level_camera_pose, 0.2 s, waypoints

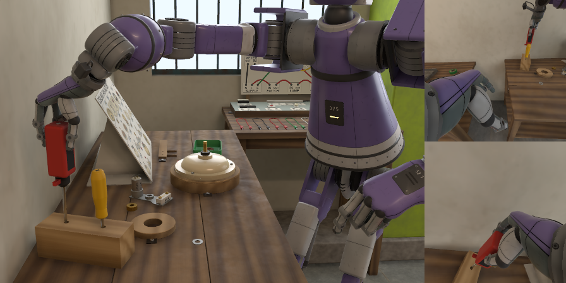R -310 256 841, -10 99 -2, -95 -9 32, 36, tips 16 13 124, 23 63 126, 7 65 123, -10 43 55. L 239 322 629, -18 87 46, 92 -1 38, 48, tips 15 -4 124, 15 -89 125, 6 -43 74, -10 -40 66. Base. Camera 509, 0 29 96, 100 -1 0
R422564460490599498405491532036t500500500i500500500m500500500r500500500 L560580407482587546592499538048t500500500i500500500m500500500r500500500 B500500500

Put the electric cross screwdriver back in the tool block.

R422565461490599498406491532021t503543486i497476490m498484493 L559580407t500499500i500501500
